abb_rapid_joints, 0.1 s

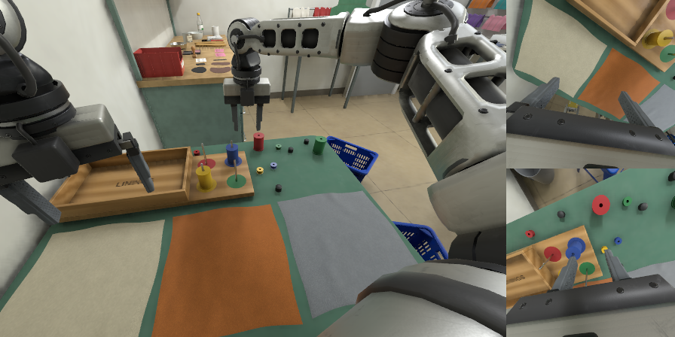R joints 110 36 -112 71 -72 86 56, 545 -250 139, 1 0 -100, -42 -91 -1, 51. L joints 150 13 -136 109 -34 61 -125, 370 70 195, 0 0 -100, 0 -100 0, 110. Torso joints 329. Base. Head -28 42. Camera 114 -39 409, 66 -35 -67, -47 -88 0
T_ROB_R: MoveAbsJ [109.8,36.4,-111.7,71.5,-72.0,85.7,56.1], vmax, fine, tool0;
T_ROB_R: g_MoveTo 51.2;
T_ROB_L: MoveAbsJ [149.7,13.0,-135.9,108.6,-34.2,60.9,-125.4], vmax, fine, tool0;
T_ROB_L: g_MoveTo 110.0;
Set_torso [329.3];
Set_base [0.0,0.0,0.0];
Set_head [-28.0,42.1];

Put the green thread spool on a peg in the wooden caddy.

T_ROB_R: MoveAbsJ [110.5,42.9,-112.3,73.7,-73.4,86.3,52.1], vmax, fine, tool0;
Set_head [-27.8,42.2];
